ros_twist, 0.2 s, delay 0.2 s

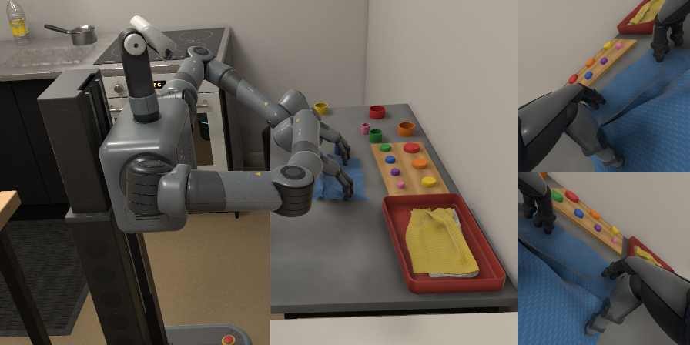R 492 144 15, 1 0 -100, 99 -14 1, 92, tips 17 -6 124, 28 98 125, 6 108 124, -17 99 121. L 515 322 15, 2 0 -100, -99 13 -2, 95, tips 17 12 122, 28 -100 125, 6 -99 125, -17 -100 121. Base. Camera 353 -1098 829, -4 86 -51, 100 1 -7

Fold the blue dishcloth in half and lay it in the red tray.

right_twist: {linear: {x: 0.002, y: -0.001, z: -0.002}, angular: {x: 0.00, y: 0.00, z: 0.00}}
right_gripper: {position: 0.040}
right_thumb: {thumb_x: 0.004, thumb_y: 0.070, thumb_z: -0.007}
right_index: {index_x: -0.001, index_y: -0.036, index_z: 0.000}
right_middle: {middle_x: 0.000, middle_y: -0.024, middle_z: 0.000}
right_ring: {ring_x: 0.000, ring_y: 0.000, ring_z: 0.000}
left_twist: {linear: {x: -0.001, y: 0.000, z: -0.002}, angular: {x: 0.00, y: 0.00, z: 0.00}}
left_gripper: {position: 0.095}
left_thumb: {thumb_x: 0.002, thumb_y: -0.006, thumb_z: 0.001}
left_index: {index_x: 0.000, index_y: 0.000, index_z: 0.000}
left_middle: {middle_x: 0.000, middle_y: 0.000, middle_z: 0.000}
left_ring: {ring_x: 0.000, ring_y: 0.000, ring_z: 0.000}
cmd_vel: {linear: {x: 0.000, y: 0.000}, angular: {z: 0.00}}
